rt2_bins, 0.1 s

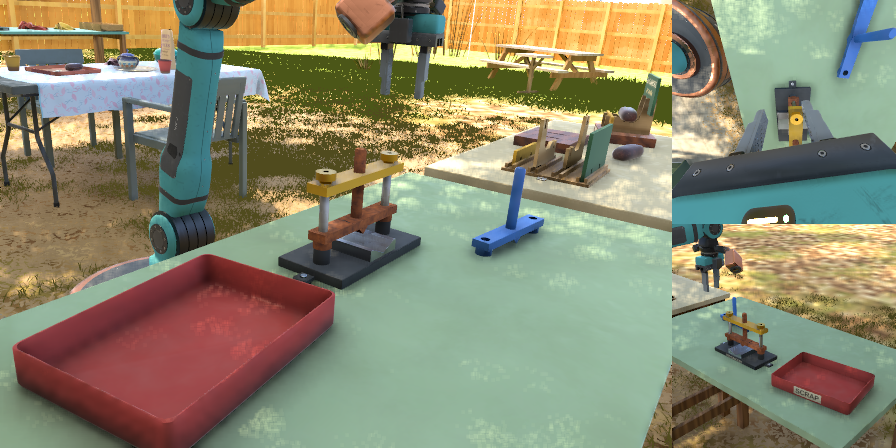R 717 92 249, 0 0 -100, 91 40 0, 49. Base. Camera 1402 -653 372, -70 63 -35, 65 76 6

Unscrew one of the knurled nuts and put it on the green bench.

0 136 116 124 128 128 108 142 128 128 128
